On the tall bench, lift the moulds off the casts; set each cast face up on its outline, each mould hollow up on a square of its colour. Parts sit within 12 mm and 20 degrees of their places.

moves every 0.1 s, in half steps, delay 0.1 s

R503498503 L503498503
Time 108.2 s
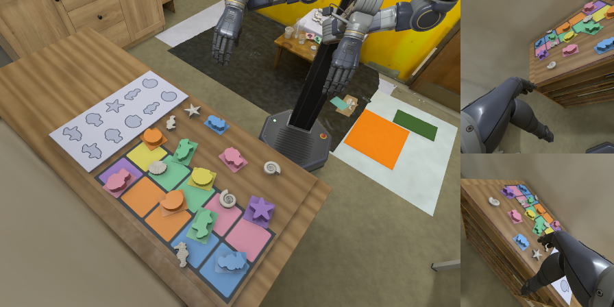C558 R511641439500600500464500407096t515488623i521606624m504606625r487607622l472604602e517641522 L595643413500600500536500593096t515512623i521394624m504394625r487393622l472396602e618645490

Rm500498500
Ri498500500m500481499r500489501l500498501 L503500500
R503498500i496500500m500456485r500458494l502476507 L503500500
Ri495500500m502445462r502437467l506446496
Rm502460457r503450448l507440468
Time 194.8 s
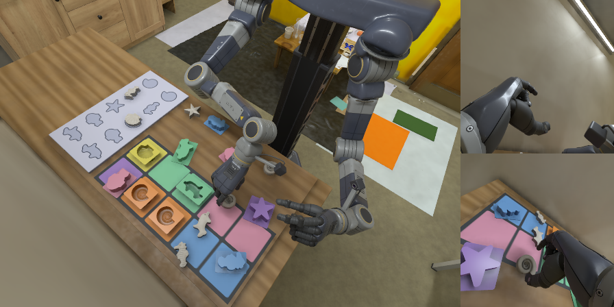C558 R511682322500600500430500429040t515509624i515584625m506544574r490540566l479539560e487645407 L539638295404500528520570568045t515494624i515412625m506457574r490460566l479460559e617681367

R500502503t500499500
R501512504500502500500
R499524506500506500500
R499534506
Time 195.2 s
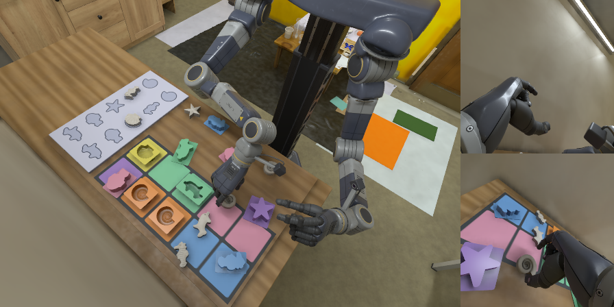C558 R511684322500600500429500429042t515507624i515586625m506544575r490540566l479539560e488646407 L539638295404500528520570568045t515494624i515412625m506457574r490460566l479460559e617681367

R500540503
R500534503
R500524503t500504500i500495500
R500512503t500511500i500487500
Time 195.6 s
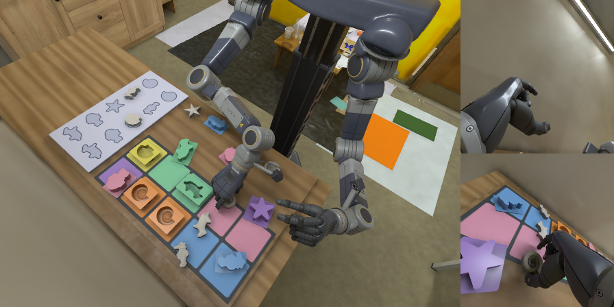C558 R511692322500600500428500430042t515507624i515586625m506544575r490540566l479539560e489650409 L539638295404500528520570568045t515494624i515412625m506457574r490460566l479460559e617681367

R500504503t500511500i500487500
Rt500510500i500494500
Rt500499500i500499500
Rt501503499i501494499m500500498r500500498l500500498
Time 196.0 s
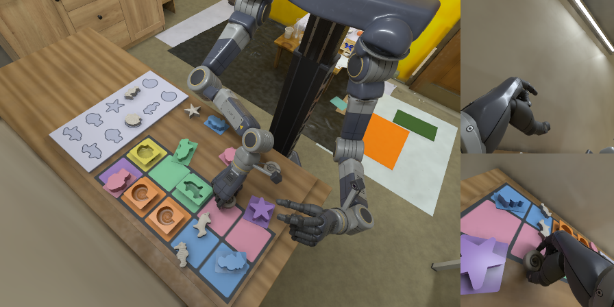C558 R511693322500600500428500430030t515515625i515577625m506544575r490540566l479539560e489650409 L539638295404500528520570568045t515494624i515412625m506457574r490460566l479460559e617681367

Rt501504499i501492499m500500497r500500497l501500497
Rt500507499i501491499m500500497r500500497
Rt500508499m500500497r500500497l501501497
Rm500500497r500500497
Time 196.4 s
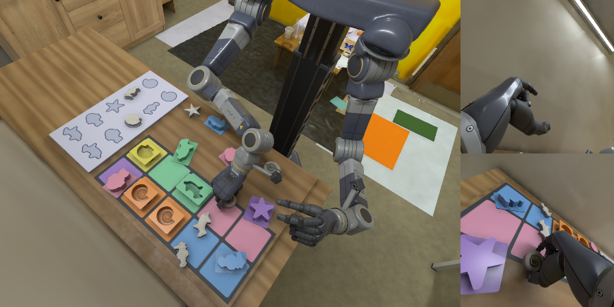C558 R511693322500600500428500430030t515515624i515575625m506544571r490540563l479539557e489650409 L539638295404500528520570568045t515494624i515412625m506457574r490460566l479460559e617681367

R500490503m500500497r500500497l500500498
R500480503m500500497r500500497l500500498
R500464503e494480492
R498450504m500500497r500501498l500501498 L498498504499500498500
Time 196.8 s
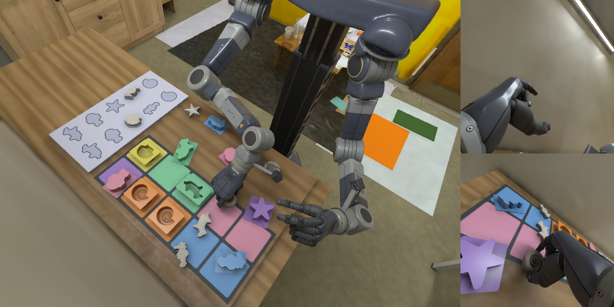C558 R511689322500600500428500430029t515515624i515575625m506544567r490540559l479540554e488648408 L539638295404500528520570568045t515494624i515412625m506457574r490460566l479460559e617681367

R493448516500496500500 L490502513498500491500
R485454533502492499500 L482508525496498483500
R472464551500488500500m500501499r499501499l500501499 L467514539495496471500
R464476567500484500500 L456518551495496465500
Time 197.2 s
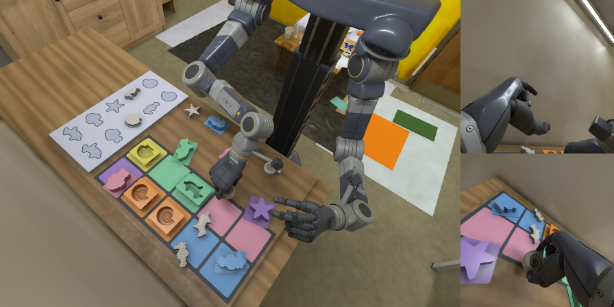C558 R508679328500600500432500426030t515515624i515575625m506544565r490541558l479541553e482647412 L535641300405513527528569567045t515494624i515412625m506457574r490460566l479460559e618682369

R456488582500484500500e445520575 L447524561494496464500
R452494590500484500500e445520588 L439530568494496464500
R450496594502484499500e453524597 L437532572494494464500
R450496594502484499500e462524603 L439532570493494462500
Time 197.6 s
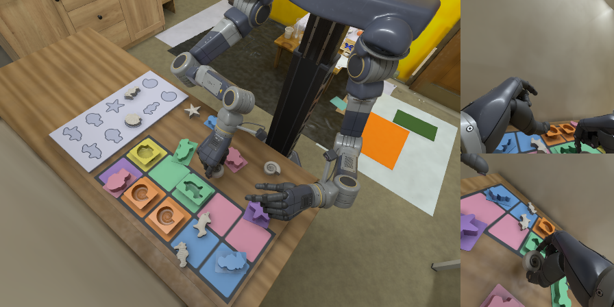C558 R497678347500600500442500419030t515515624i515575625m506545565r490542557l478541552e471652431 L522649313411539523544562565045t515494624i515412625m506457574r490460566l479460559e618683374

R450496594500484500500e472522608 L437532569493496462500
R452496593500484500500e480520612 L437534569493496462500
R452496593502484499500e489516614 L437534569494494464500
R450496594502484499500e500512618 L437534569494494464500
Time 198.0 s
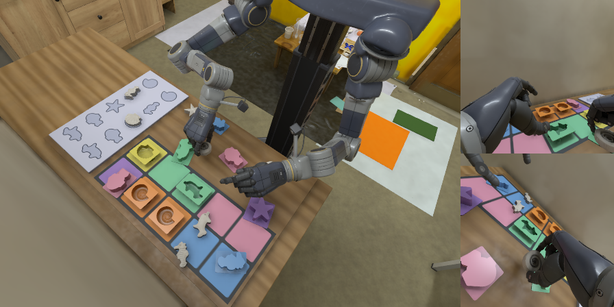C558 R487677367500600499452500412030t515515624i515575625m506545565r490542557l478541552e467656456 L509657328425563518558550564045t515494624i515412625m506457574r490460566l479460559e615683372

R449496593501484502500e510510621 L437534569493494462500
R449496593501484502500e520506617 L438536566493494462500
R452496593502484499500e531502614 L438534566494494464500
R452496593502484499500e540498609 L438534566494494464500
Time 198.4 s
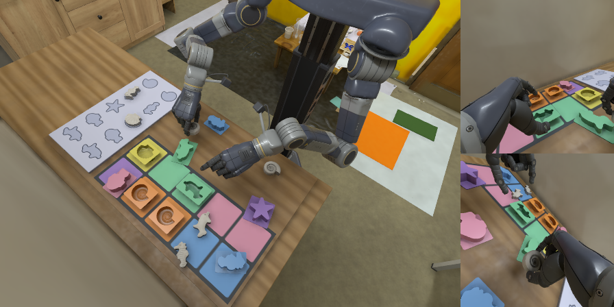C558 R476676387500600500464500407030t515515624i515575625m506545565r490542557l478541552e471658482 L495666343445583512567536565045t515494624i515412625m506457574r490460566l479460559e605679362

R450496594500484500500e546494602 L438534566494494464500
R450496594501484502500 L436534567494494464500
R450496594501484502500 L434534568494496464500
R449496593502482499500 L436534567494496464500e389440490
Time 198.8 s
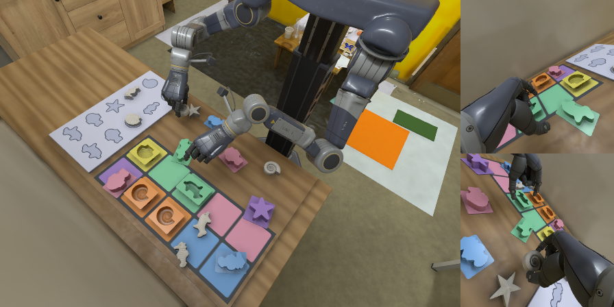C558 R465676408500600500475499403030t515515624i515575625m506545565r490542557l478541552e483657503 L482674357469595506572519566045t515494624i515412625m506457574r490460566l479460559e584670354

R452496593502482499500 L442532562494496464500e393438504
R453498592501484502500 L450528553495496465500e401442521
R459504582501484502500 L464520542496496470500e421452526
R464512570500484500500 L477512529495496478500
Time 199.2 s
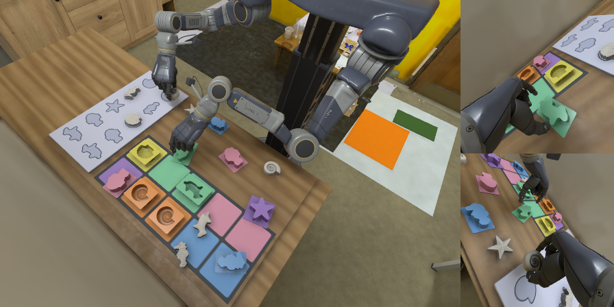C558 R454676427500600500487500401030t515515624i515575625m506545565r490542557l478541552e493655513 L471680368495600501573503568045t515494624i515412625m506457574r490460566l479460559e562657357

R473522553500486500500 L490506513498498488500
R485532535501488502500
R494538518
R499540506e521540475 L503498500
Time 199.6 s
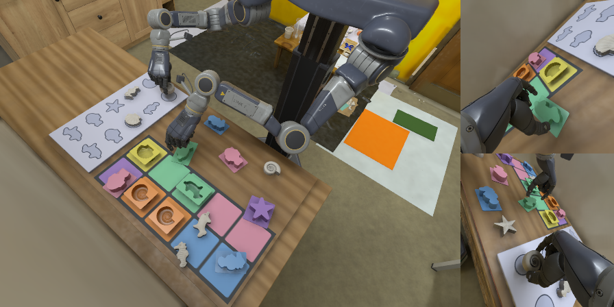C558 R449683436500600500496500400030t515515624i515575625m506545565r490542557l478541552e497657514 L470681370500600500572499569045t515494624i515412625m506457574r490460566l479460559e559655359

R503534500e521548465
R503524500e515538470
R503514500e508522481
R503508500e504512489
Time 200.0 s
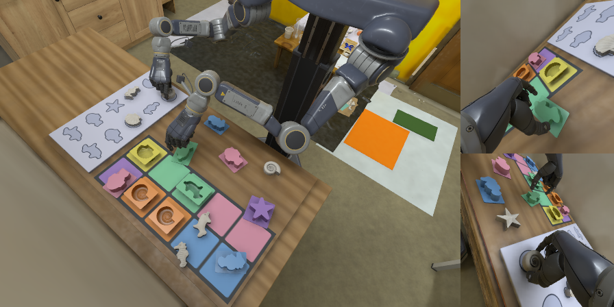C558 R449689436500600500496500400030t515515624i515575625m506545565r490542557l478541552e502665509 L470681370500600500573500569045t515494624i515412625m506457574r490460566l479460559e559655359

R503502500e501504494
R503498500500500500500
R503498500
hold
hold
